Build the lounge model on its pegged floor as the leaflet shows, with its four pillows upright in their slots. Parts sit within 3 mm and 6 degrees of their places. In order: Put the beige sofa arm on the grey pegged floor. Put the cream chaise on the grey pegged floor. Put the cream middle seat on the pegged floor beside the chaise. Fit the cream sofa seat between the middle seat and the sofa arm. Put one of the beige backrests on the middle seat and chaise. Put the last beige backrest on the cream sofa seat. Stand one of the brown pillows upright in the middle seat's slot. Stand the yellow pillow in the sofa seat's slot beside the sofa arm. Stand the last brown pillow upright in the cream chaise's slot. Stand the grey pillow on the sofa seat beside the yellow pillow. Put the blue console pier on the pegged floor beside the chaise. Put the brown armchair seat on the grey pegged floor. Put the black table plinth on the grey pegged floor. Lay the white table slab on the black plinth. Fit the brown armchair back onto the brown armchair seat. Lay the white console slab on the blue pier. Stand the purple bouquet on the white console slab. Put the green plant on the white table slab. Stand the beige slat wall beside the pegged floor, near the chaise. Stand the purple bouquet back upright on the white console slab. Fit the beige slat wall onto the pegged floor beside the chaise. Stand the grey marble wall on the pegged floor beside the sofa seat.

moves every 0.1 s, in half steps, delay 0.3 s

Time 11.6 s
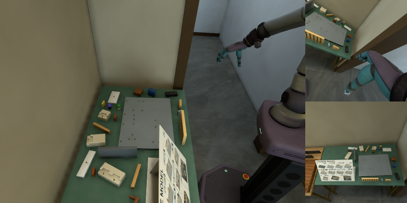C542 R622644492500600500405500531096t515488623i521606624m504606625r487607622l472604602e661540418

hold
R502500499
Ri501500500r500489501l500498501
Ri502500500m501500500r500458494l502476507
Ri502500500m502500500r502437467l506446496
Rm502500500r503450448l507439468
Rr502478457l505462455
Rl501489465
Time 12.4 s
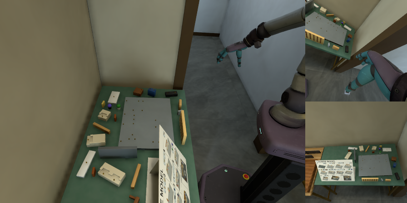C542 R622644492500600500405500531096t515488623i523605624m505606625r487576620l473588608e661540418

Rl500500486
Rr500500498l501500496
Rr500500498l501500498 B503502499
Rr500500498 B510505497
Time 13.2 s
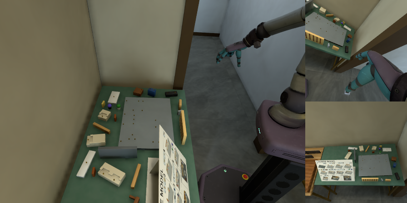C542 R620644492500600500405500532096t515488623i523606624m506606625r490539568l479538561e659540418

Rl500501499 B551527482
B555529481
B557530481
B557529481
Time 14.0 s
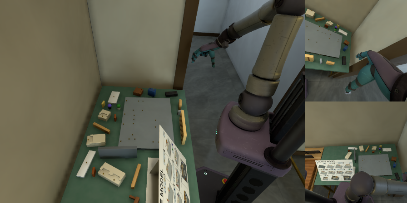C542 R581644491500600500409500541096t515488623i523606624m506606625r490540566l479539559e616540413

B532517489
B522512492
B513507495
hold
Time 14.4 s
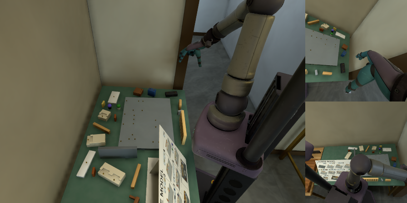C542 R564644491500600500411500545096t515488623i523606624m506606625r490540566l479539559e594540412

hold
hold
hold
hold
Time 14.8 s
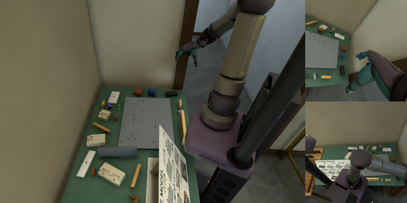C542 R560644492500600500412500547096t515488623i523606624m506606625r490540566l479539559e587540411

hold
hold
R501518494500498500500t500503501i500496501m500496500
R499540488500494500500t500512501i500485501m500488500
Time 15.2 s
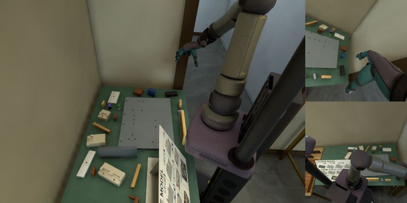C542 R560644492500600500412500547096t515488623i523606624m506606625r490540566l479539559e587540412

R499566481500490500500m500488500
R498584477500484500500t500512500i501489500m500488500
R499602471500480500500t500511500i501489500m500488500
R498614470500478500500t500513500i500488500m500488500
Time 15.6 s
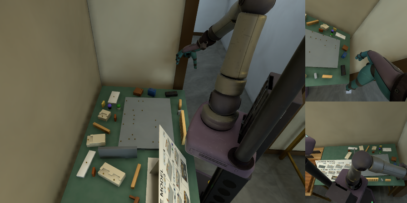C542 R560648491500600500411500545086t515496625i523595626m506598625r490540566l479539559e587540413

R498620467500476500500t500513500i500489500m500488500
R498622467501476502500t500511500i500490500m500488500
R498622467501476502500t500509500i500495500m500495500
R498620467500478500500t500502500i500496500m500495500
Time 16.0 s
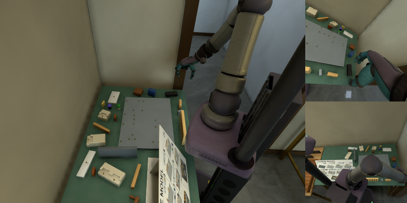C542 R560667486500600500406500534057t515510624i524580626m506583625r490540566l479539559e592545424

R497608472500478500500t500503500
R499594478500482500500i500497499r500500499
R499572486501486502500t500509499i499495499m500495499r500500497l500500498
R500552490502492499500t500501500i500501500m500499500r500500499l500499500
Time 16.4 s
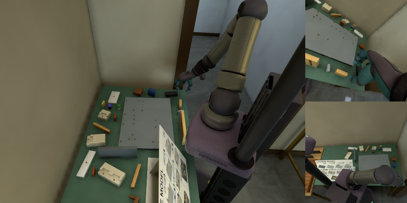C542 R560689480500600499402500520039t515519624i524573626m506574625r490540566l479539559e601557441

R499528496502496499500m500501500r500500501l500500501
hold
hold
hold
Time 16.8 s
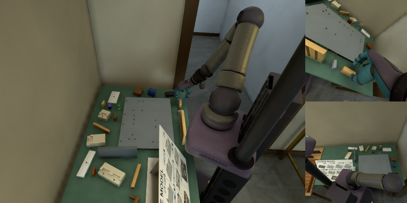C542 R560701478500600500401500512032t515524624i523571625m506571625r490540565l478539559e608568451

hold
hold
R500498497
hold
R500498497
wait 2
R499516498
R499532498t500504500i500495500m500495500
R499542498t500507499i500497499m500497499r500500499l501500499
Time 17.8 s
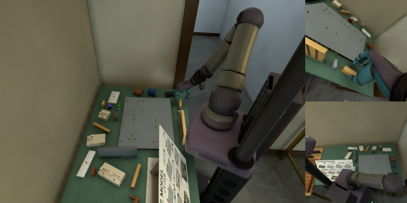C542 R559702478500600500401500511036t515522624i524572625m506573625r490540566l478539560e608569452

R499542498t500503500i500496500m500496500r500500499l501500500
R500534500t501507498i500497499m500497499l501500499
R502526499t500499501i500499501m500499501r500500501l500500501
Rt500506499i500498500m500498499r500500499l500500499
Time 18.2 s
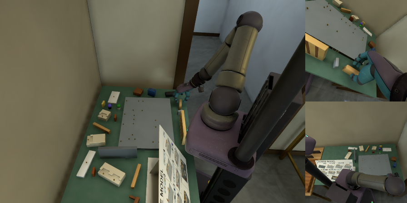C542 R559707478500600500401500511028t515526624i524569625m506569625r490540566l479539559e610574454

R500506497t500497501i500501501m500501501r500500501l500500501
hold
Rt500502501i500495500m500496501r500500501
hold
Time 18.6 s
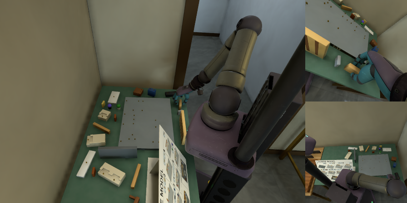C542 R559712478500600500401500511022t515530624i524567625m506567625r490540565l479539559e613579457

Rt500505500i500494500m500494500
Rt500506500i500495500m500494500
Ri500494500m500494500
Rt500504499i499497499m500498499l500500499
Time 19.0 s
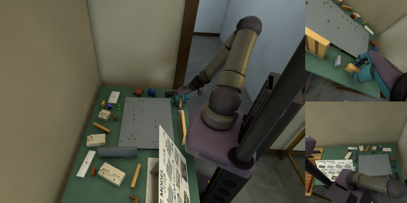C542 R559712478500600500401500511018t515531625i524563625m506564626r490540567l479539560e613579457

Rt501513495i499494497m500495496r500500497l500500498
Rt502522491i498491496m500491495l501500497
Rt502523491i498490496m500490495r500500497
Ri498489496m499489495r500500497l501501497
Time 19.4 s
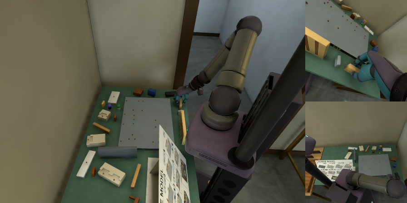C542 R559712478500600500401500511013t515532625i524560626m506560626r490540566l479539560e613579457

Ri498488496r500500497
Rr500500497l500500498
Rr500500497l500500498
hold
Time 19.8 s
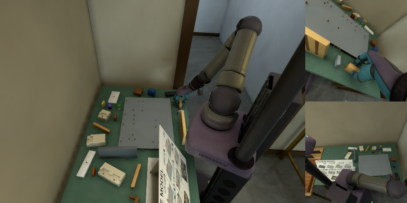C542 R559712478500600500401500511011t515534624i524560625m506560625r490540562l479540556e613579457

R499496498r500501497l500501498
R499478498
R498458497500498500500
R491442487500488500500t503522491r500501499l500501498
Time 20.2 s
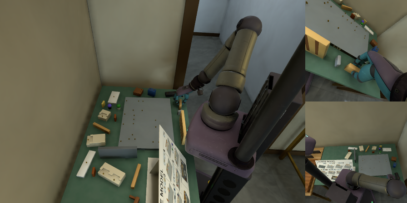C542 R559712478500600500401500511011t515534624i524560625m506560625r490540559l479540554e613579457

R478436476500476500500e444438474
R461444459500464500500e436446480
R443456445500458500500r499501499e435458485
R435470434498454501500
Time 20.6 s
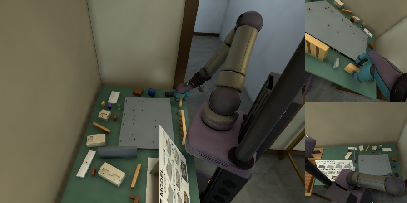C542 R558705477500600500400500507011t515534624i524560625m506560625r490541557l478542551e610573454

R430482430498454501500
R429490428500454500500
R429496428500454500500
R429498428500454500500
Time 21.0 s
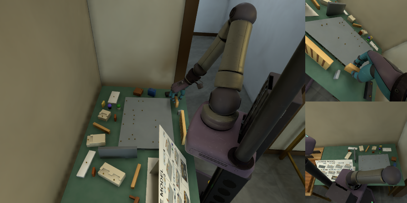C542 R549697468500600500402500481011t515535624i524560625m506560625r490542556l478542551e599565451

R427502429500454500500
R427502429500454500500
R427504429498452501500e420506508
R429504428498454501500
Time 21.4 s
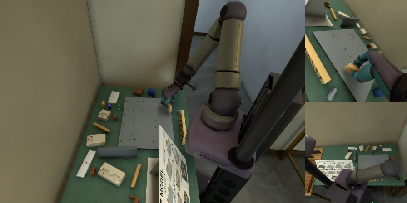C542 R536697455500600500411500455011t515535624i524560625m506560625r490542556l478542551e589564453

R429506428500454500500
R428506431500454500500
R428506431500454500500
R428506431498454501500
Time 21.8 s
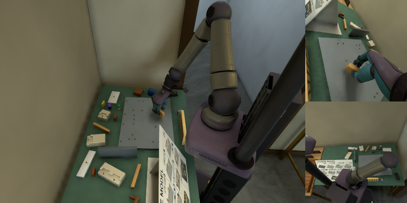C542 R522698443500600500428500431011t515535624i524560625m506560625r490542556l478542551e575565454

R428508431498454501500
R427508429498454501500
R428508431501454502500e405520470
R428508431501454502500
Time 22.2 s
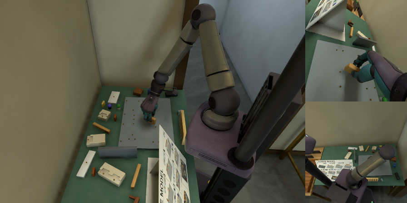C542 R509699431500600499450500413011t515535624i524560625m506560625r490542556l478542551e560568454

R429508433501456502500
R436508438500460500500
R446508445500464500500
R462512461500474500500
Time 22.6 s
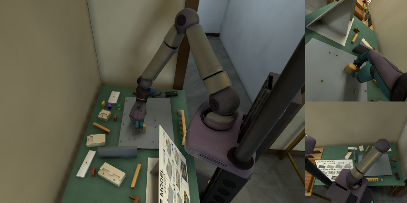C542 R496701419500600500477500403011t515535624i524560625m506560625r490542556l478542551e543572449

R478516476500482500500
R490512490
R498506497
hold
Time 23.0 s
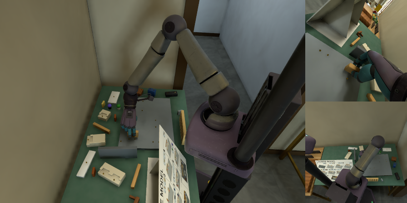C542 R487703410500600500497500400011t515535624i524560625m506560625r490542556l478542551e531576444

hold
hold
hold
R503498500
R504498502t502521492m500490496r500501500
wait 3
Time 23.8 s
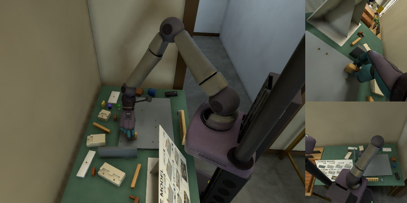C542 R486704409500600500500500400011t515535624i524560625m506560625r490542556l478542551e528578443

hold
R501502502497500500500
R501504502493502497500
R501508502
R501510502
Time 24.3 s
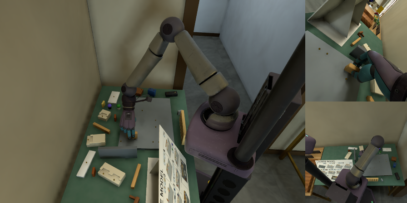C542 R486704409500600500500500400011t515535624i524560625m507560625r490543556l478542551e529578443

R501512502
R503512500
R503514500
R502512499
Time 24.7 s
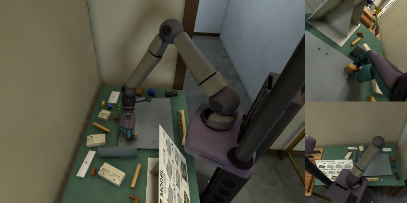C542 R486706409502600497499497400011t515535624i524560625m507560625r490543556l478542551e528581445

hold
R503498500
hold
hold
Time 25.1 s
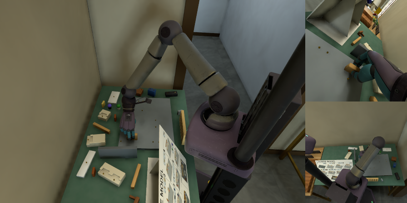C542 R486708409502600497499497400011t515535624i524560625m507560625r490543556l478542551e527582446

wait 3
Rt501517494i498490496m499492496
Rt500507498i499496499m500497499
Rt500499500i500501500m500501500
Rt500497500i500503500m500503500
Rt500496500i500505500m500505500
Rt500494500i500506500m500506500r500500503l500499501
Ri500504500m500504500r500498506l501498505
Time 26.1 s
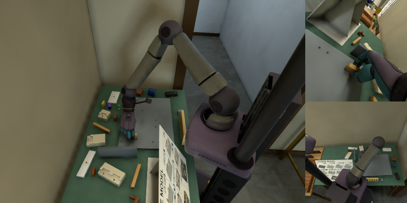C542 R486708409502600497499497400013t515533624i523561626m506561625r490543556l478542551e528582446

Rt500497500m500501500r500499504l500498504
Rr500497504l501498504
Rr500498504l500499504
hold
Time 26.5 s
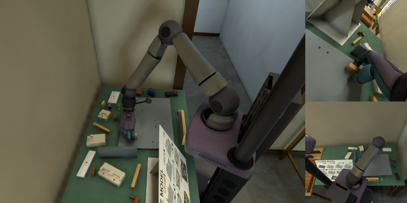C542 R486708409502600497499497400025t515527624i523567626m506567625r490542559l478541552e528582446

Rl500501503
Rr500501502l501500502
hold
R502498499
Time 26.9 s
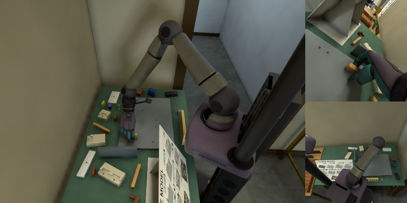C542 R486708409502600497499497400025t515527624i523567625m506567625r490540564l478539558e528582446

R502482499
R497462500
R477446499500498500500
R453444497500496500500t500495500i500505500m500505500
R420456496501492502500t500483500i500517500m500517500
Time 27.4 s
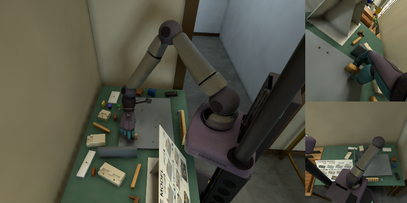C542 R486707409502600497499497400025t515527624i523567625m506567625r490540566l479539560e528582445

R397474493501490502500t500478500i500522500m500521500
R382492494503490500500m500517500
R378502492503492500500t500491500
R378508492504492502500
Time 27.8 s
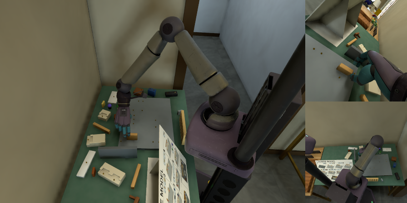C542 R478698409501600497501497400038t515521624i523574626m506573626r490540566l479539560e527578442

R381512492502490503500
R392520494502490503500
R410528495501492502500
R442532498
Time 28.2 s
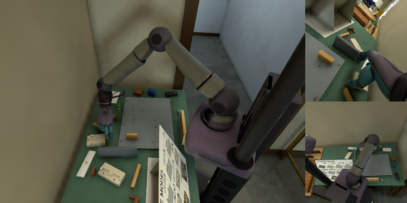C542 R457698408501600498507498400071t515503624i523590625m506590626r490540566l479539560e516587436

R470532499501498502500
R490522500
hold
hold
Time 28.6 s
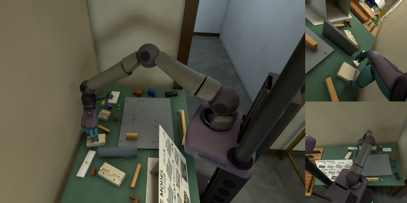C542 R439702407501600499512499401072t515503624i523590625m506590626r490540566l479539560e506602430

hold
hold
R504514502
R506532501501498502500t500501500
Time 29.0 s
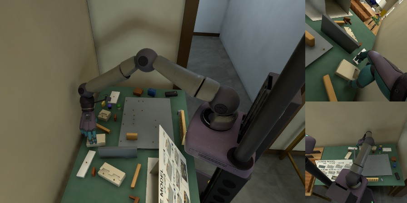C542 R438705407500600500512500401072t515503624i523590625m506590626r490540566l479539560e504606429

R506544501t500506500i500498500m500497499r500500499l500500499
R506542501t500501500i500501500m500500499r500499500
R504534502i500499500m500499500
R503526500
R503514500r500501500
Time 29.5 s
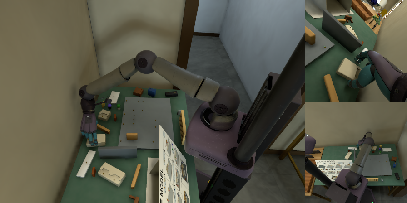C542 R438710407500600500513500401070t515505624i523590625m506589625r490540566l479539560e504609429

hold
hold
Rt500506500i500494500m500494500
Rt500502500i500499500m500499500
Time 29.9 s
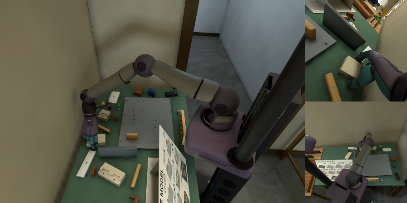C542 R438715407500600500513500401069t515505624i523589625m506589625r490540566l479539559e503612429

Rt501510500i500496500m500495500r500500498l500501499
Rt500504500i500495500m500495500r500499500l500500501
Rt500504500i500495500
Rt500499500i500495500m499500500r500500501
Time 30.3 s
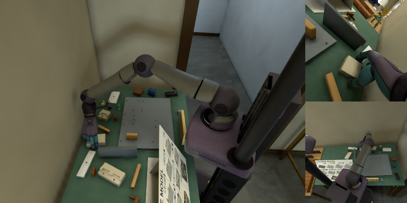C542 R438715407500600500513500401063t515508624i523586625m506586625r490540566l479539559e503613429

Rt500507500i500498500m500497500r500501500l501500499
Rt501517498i500494499m500493498r500500497l501500497
Rt502526496i499490499m500488498r500500497
Ri499489499r500500497l501500497
Rt502526495i499487499m500486497r500500497l501500497
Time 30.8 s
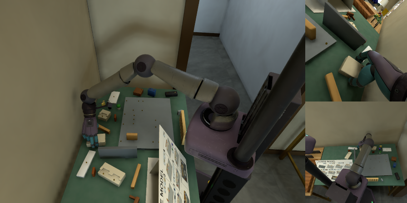C542 R438715407500600500513500401055t515512625i524582626m506582625r490540566l479539559e503613429

Rr500500497
Rr500500497l500500498
Rr500500497l500500498
hold
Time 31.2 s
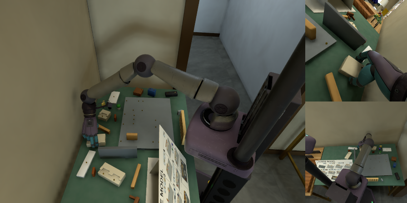C542 R438715407500600500513500401053t515514624i524581625m506581625r490540562l479539555e503613429

Rt501525495m499487497r500501498l500501498
R503494500
R503480500t501524495
R505460504t501523496i499488499r499501499l500501499e504468495
R517444517500502500500e513452508
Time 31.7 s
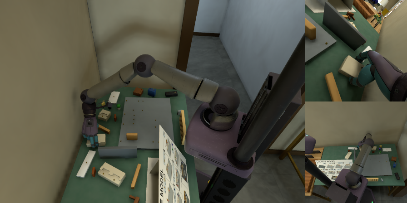C542 R438715407500600500513500401053t515514624i524581626m506581625r491540558l479540552e503613429

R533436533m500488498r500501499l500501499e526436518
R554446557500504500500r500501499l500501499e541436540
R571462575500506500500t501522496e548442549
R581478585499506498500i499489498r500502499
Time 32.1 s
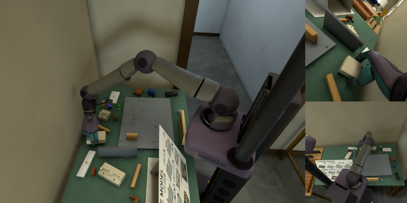C542 R440709408500600500513500401053t515514624i524581626m506581625r490541557l478541551e504607429

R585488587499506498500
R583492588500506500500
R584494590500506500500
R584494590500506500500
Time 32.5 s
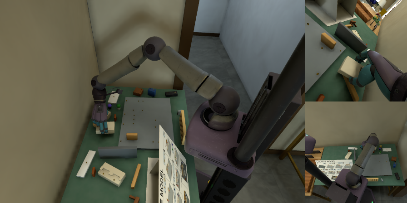C542 R452703421500600500509500400053t515514624i523581625m506581626r490543556l478542550e512596437

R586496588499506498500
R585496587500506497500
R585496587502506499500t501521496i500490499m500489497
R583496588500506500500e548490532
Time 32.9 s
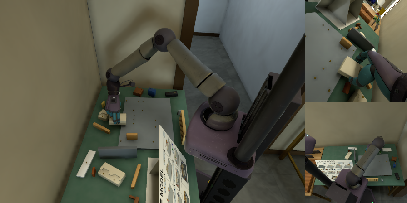C542 R466702437499600500505500400053t515514624i523581625m506581626r490543556l478542550e522591446

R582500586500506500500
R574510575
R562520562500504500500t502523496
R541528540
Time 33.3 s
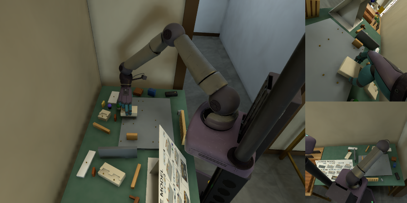C542 R481701453500600500502500400053t515513624i524581625m507581625r490543556l478542550e532588453

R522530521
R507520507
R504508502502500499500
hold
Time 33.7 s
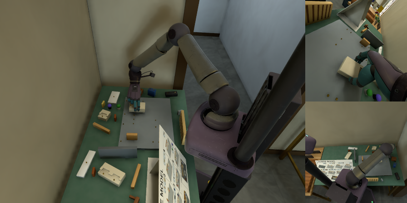C542 R491705463500600500499500400053t516513624i524581625m507581625r490543556l478542550e539590458

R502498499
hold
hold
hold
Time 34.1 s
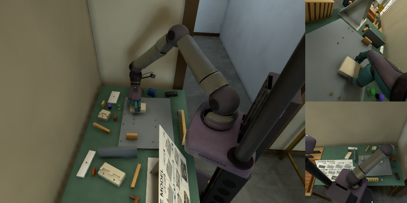C542 R492707464500600500499500400053t516513624i524581625m507581625r490543556l478542550e538592459

R500498497
hold
hold
R500496497
R502492499
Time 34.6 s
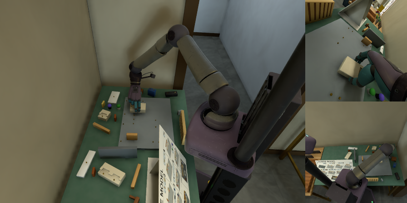C542 R491707464500600500499500400053t516513624i524581625m507581625r490543556l478542550e538592459

R499492498499500498500
R498496497498500497500
R495502496498500494500
R498508497
